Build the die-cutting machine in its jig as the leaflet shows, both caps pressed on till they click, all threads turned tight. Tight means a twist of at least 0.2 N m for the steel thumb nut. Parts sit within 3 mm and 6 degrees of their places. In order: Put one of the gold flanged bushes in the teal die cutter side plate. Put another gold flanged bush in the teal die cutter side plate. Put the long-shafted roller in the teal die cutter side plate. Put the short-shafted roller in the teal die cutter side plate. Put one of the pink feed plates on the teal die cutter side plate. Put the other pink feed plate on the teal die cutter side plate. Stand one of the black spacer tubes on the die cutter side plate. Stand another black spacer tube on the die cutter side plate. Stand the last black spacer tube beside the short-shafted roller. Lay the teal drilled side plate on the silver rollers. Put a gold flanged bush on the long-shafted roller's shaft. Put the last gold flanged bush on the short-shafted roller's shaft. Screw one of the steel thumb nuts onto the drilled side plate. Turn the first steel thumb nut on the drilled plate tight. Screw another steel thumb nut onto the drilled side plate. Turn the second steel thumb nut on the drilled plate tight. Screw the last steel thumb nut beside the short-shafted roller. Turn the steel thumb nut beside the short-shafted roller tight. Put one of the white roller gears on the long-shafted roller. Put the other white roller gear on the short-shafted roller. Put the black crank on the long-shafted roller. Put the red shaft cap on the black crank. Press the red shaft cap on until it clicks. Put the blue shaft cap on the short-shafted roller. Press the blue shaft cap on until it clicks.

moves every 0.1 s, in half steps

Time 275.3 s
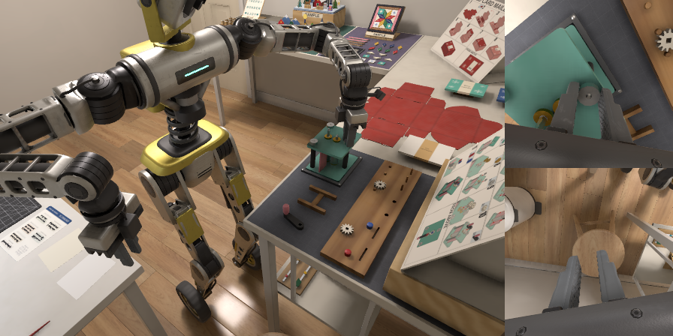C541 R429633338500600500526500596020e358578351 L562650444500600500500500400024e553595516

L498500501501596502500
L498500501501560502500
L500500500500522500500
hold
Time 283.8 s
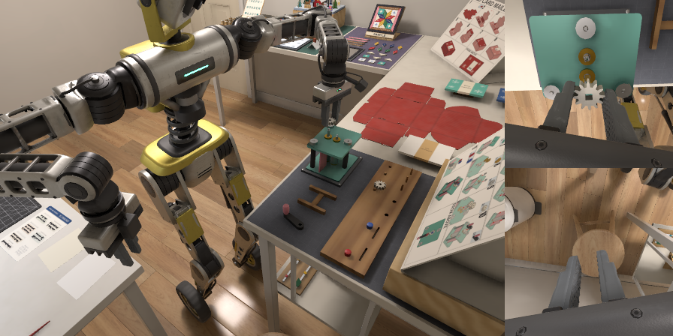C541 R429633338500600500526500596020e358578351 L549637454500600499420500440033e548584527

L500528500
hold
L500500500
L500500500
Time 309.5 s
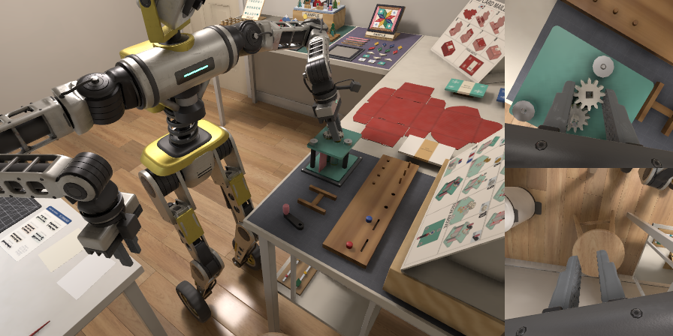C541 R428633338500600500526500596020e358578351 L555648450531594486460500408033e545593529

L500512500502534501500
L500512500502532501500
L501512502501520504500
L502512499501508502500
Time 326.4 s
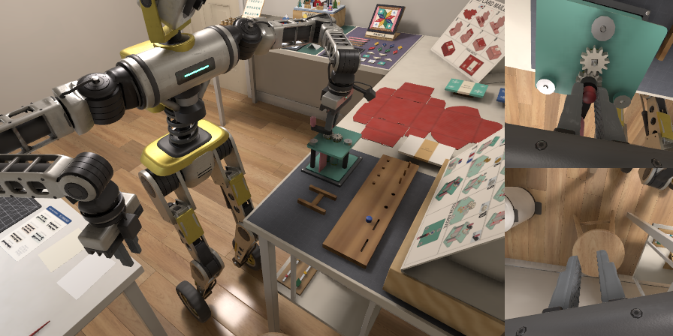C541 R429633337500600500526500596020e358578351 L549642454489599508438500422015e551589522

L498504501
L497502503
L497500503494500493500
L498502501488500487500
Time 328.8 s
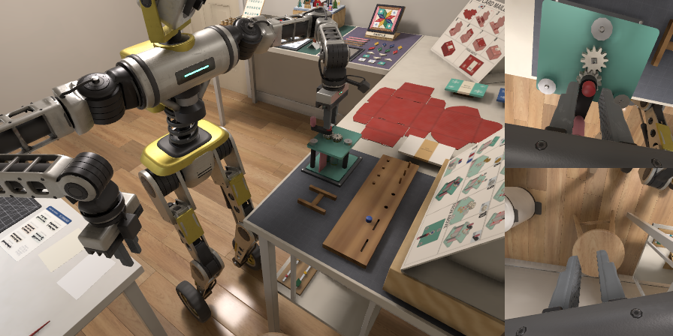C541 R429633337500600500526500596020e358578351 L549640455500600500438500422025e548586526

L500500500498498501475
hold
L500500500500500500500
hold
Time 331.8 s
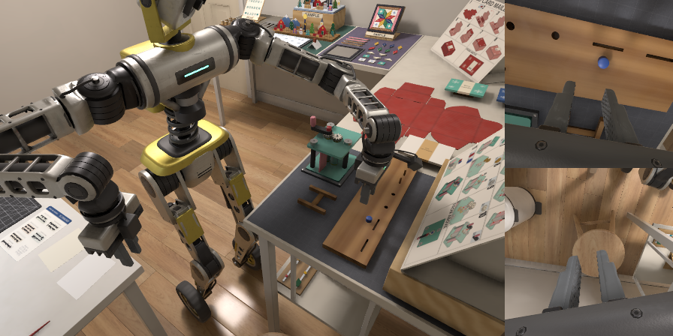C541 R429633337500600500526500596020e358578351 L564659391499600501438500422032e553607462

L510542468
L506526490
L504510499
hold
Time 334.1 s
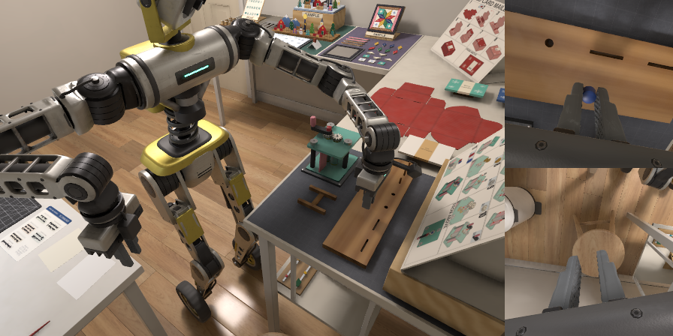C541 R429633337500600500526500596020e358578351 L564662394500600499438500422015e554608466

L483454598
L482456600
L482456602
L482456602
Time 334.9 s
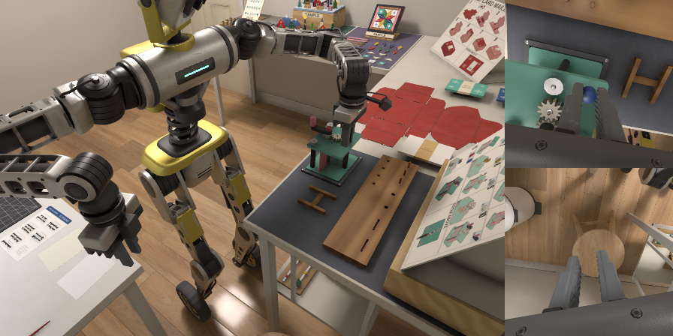C541 R429633337500600500526500596020e358578351 L558643434500600499438500422015e556596509

L484468594
L490498561500502500500
L496528524
L501526504
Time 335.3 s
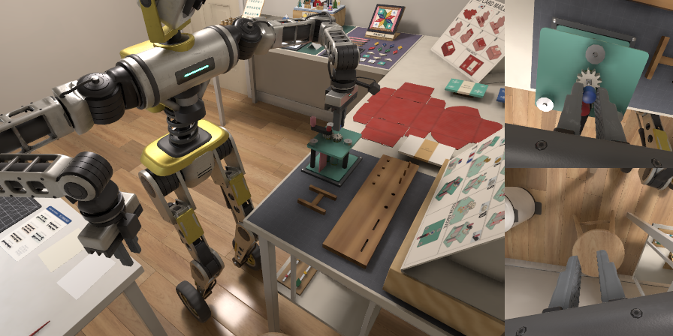C541 R429633338500600500526500596020e358578351 L555641450500600499437500422015e551589522

L500510500
hold
L500500500
L502502499502500501500
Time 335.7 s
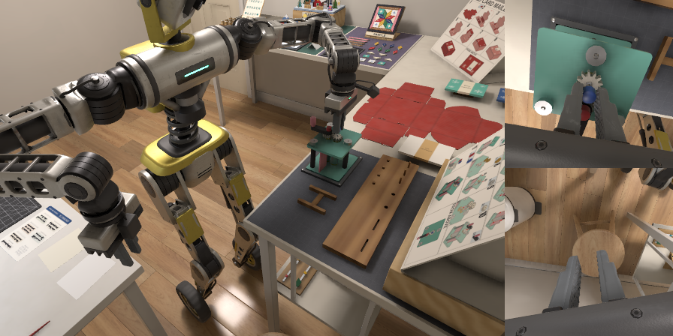C541 R429633337500600500526500596020e358578351 L555642450500600500437500422015e551589522

L501506498506500507500
L499510498510500514500
L501512498512500515500
L501510498511500511500
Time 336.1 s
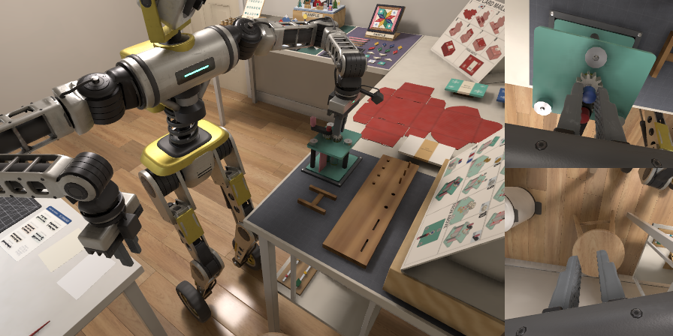C541 R429633337500600500526500596020e358578351 L555644450492599506437500422015e553592518

L500506500506500507500
L498504501
L497504503
L497502503499500498500
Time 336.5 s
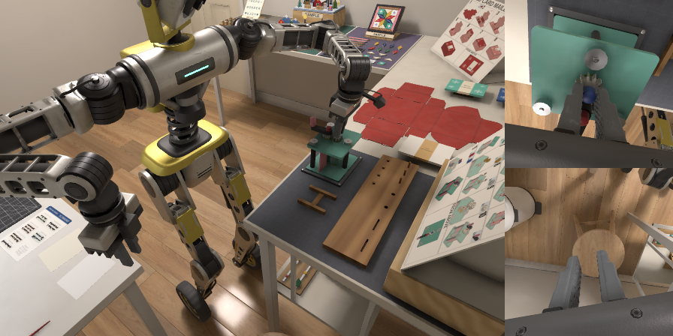C541 R429633338500600500526500596020e358578351 L555645450489599509437500422015e553593517

L499502502494500493500
L500502500488500487500
L500502500488500485500
L500502500491500488500
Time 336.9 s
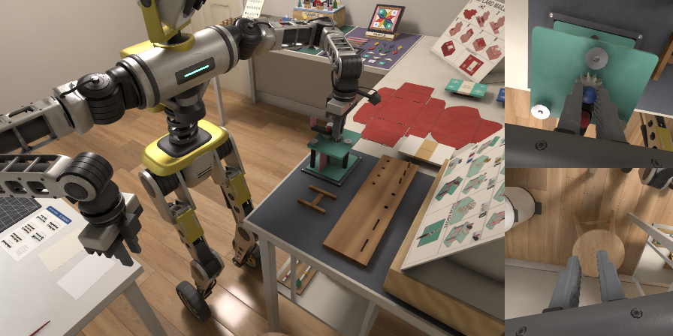C541 R429633338500600500526500596020e358578351 L555646450497600502437500422015e551591521

L502504499
L500504500
L500504500500500500500
hold
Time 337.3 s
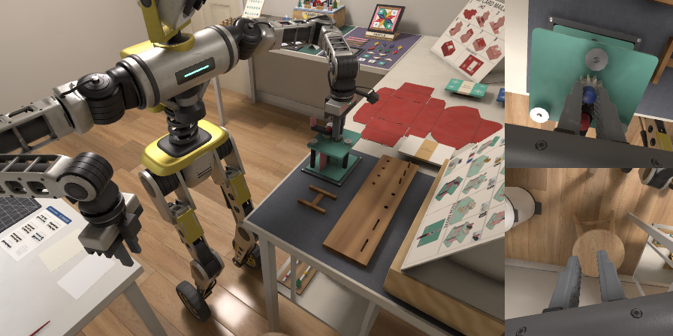C541 R429633337500600500526500596020e358578351 L555647450500600500437500422015e551590522

hold
hold
L500500500500500500510
L500500500500500500509
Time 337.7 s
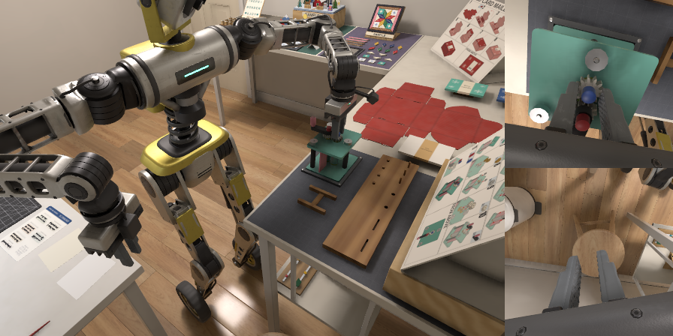C541 R429633337500600500526500596020e358578351 L555647450500600500437500422025e551590522

hold
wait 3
L500492500
L502480499
L502478499
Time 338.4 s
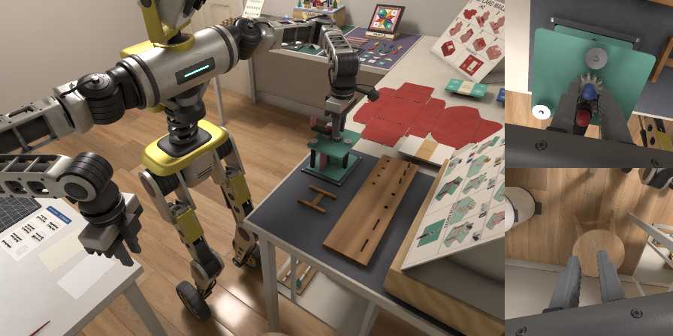C541 R429633337500600500526500596020e358578351 L555644450500600500437500422024e551590522

L500488500
L500496500
hold
hold
L500500500500500500476
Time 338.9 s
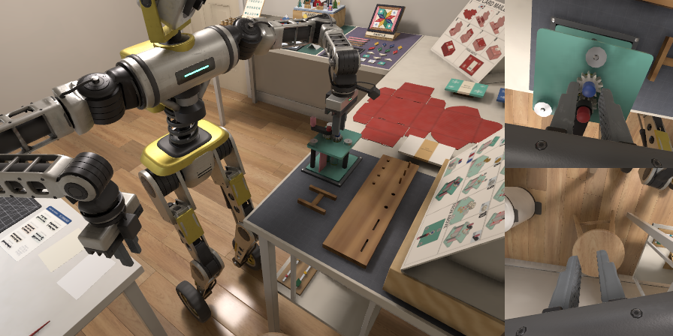C541 R429633337500600500526500596020e358578351 L555643450500600500437500422024e551589522

hold
hold
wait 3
L500504500
L500510500
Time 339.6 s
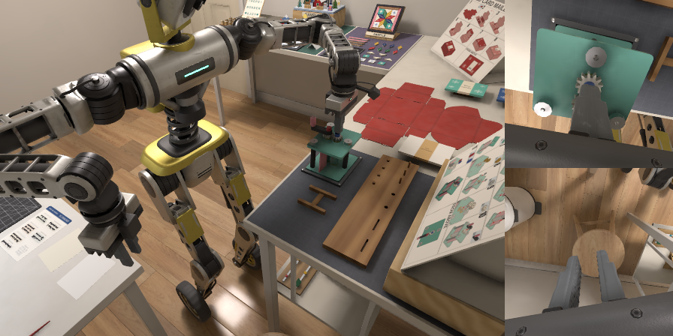C541 R429633337500600500526500596020e358578351 L555643450500600500437500422000e551589522

L500514500
L500514500
L500518500
L500522500
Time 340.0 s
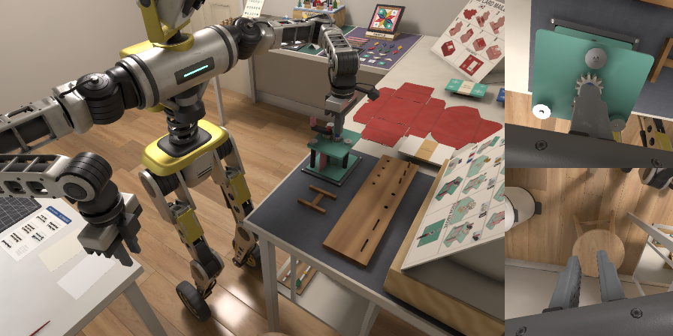C541 R428633338500600500526500596020e358578351 L555644450500600500437500422000e551590522

L500524500
L499524502
hold
hold
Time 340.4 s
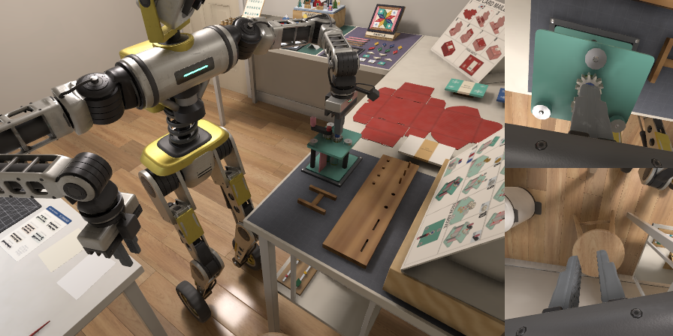C541 R428633338500600500526500596020e358578351 L555644450501600500437500422000e551590522

L501500502501500502540
L501474502501500502540
L501436504500500500540
L501410512499500498540
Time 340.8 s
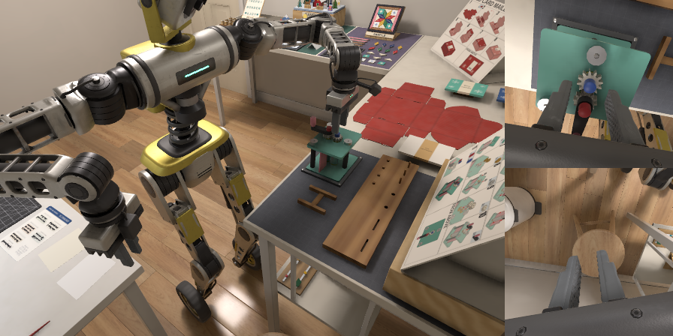C541 R429633337500600500526500596020e358578351 L555641450500600500437500422040e551588522

L510414537500500500540
L517434564
L521458585
L521476594
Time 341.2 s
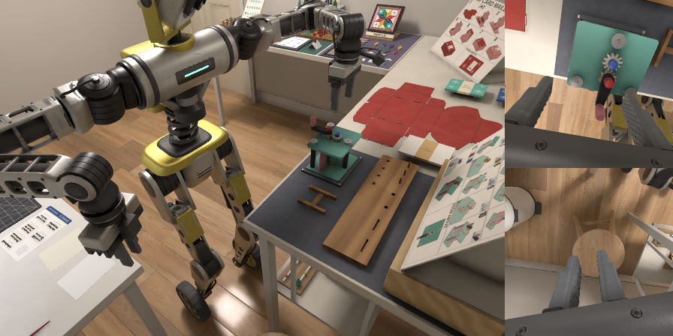C541 R429633337500600500526500596020e358578351 L558623463500600500437500422080e544579533

L524486595
L523488591
L518490572
L513494548
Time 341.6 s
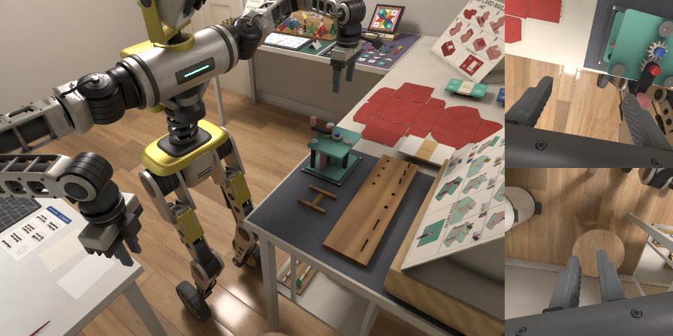C541 R429633338500600500526500596020e358578351 L563620481500600500437500422080e529566545

L507498525
hold
hold
hold
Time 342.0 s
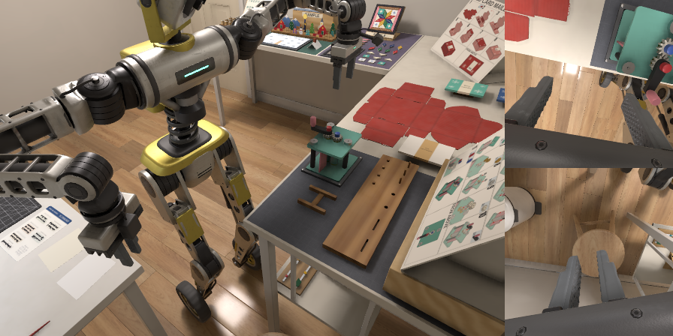C541 R429633337500600500526500596020e358578351 L564620485500600500437500422080e526565546

hold
hold
hold
hold
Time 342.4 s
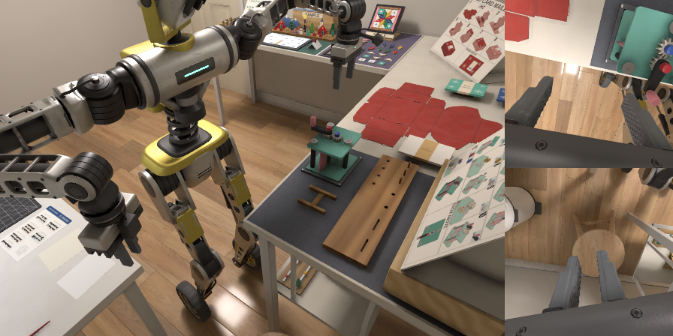C541 R429633337500600500526500596020e358578351 L564620485500600500437500422080e526565546

hold
hold
hold
hold
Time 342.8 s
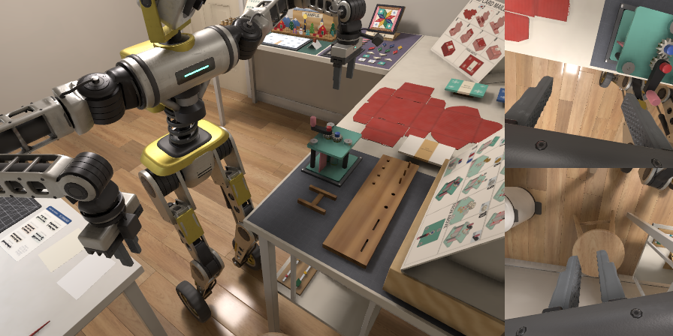C541 R429633337500600500526500596020e358578351 L564620484500600500437500422080e526565546

done
